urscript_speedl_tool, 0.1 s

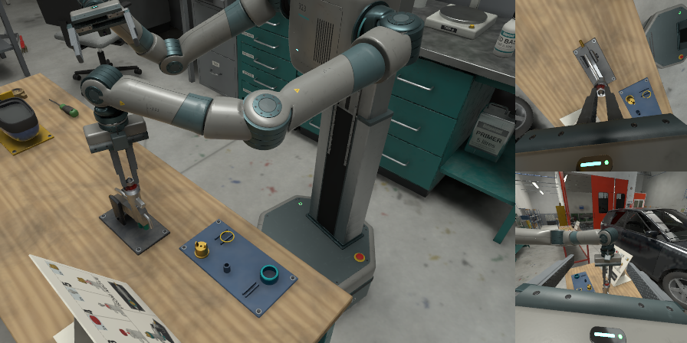R -365 425 947, 38 19 -91, -92 15 -35, 128. L -314 675 743, 0 100 0, 90 0 44, 18. Base. Camera 889, 0 66 75, 100 -1 0

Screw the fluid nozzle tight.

speedl(in_tool([0.000, 0.000, 0.000, 0.00, 0.00, 0.00]), a=5) # right
rq_move(0) # right
speedl(in_tool([0.000, 0.000, 0.000, 0.02, 0.00, 2.02]), a=5) # left
rq_move(229) # left
set_base([0.000, 0.000, 0.00])
